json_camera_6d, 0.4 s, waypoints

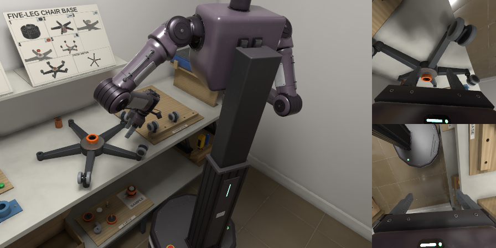R 253 -88 1530, -13 80 58, -64 -51 57, 110. L -278 33 1311, -58 72 39, 17 57 -80, 65. Base. Camera 961, 13 -80 -58
{"right": {"position": [0.253, -0.088, 1.530], "rotation": [-0.755, 0.301, -0.583, -0.644, -0.513, 0.568], "gripper": 0.110}, "left": {"position": [-0.278, 0.033, 1.311], "rotation": [0.797, 0.401, 0.452, 0.168, 0.571, -0.804], "gripper": 0.065}, "base": [0.000, 0.000, 0.000]}

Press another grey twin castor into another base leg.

{"right": {"position": [0.253, -0.088, 1.530], "rotation": [-0.755, 0.300, -0.584, -0.643, -0.514, 0.568], "gripper": 0.110}, "left": {"position": [-0.226, -0.003, 1.379], "rotation": [0.687, 0.692, 0.221, -0.280, 0.533, -0.799], "gripper": 0.065}, "base": [0.000, 0.000, 0.000]}
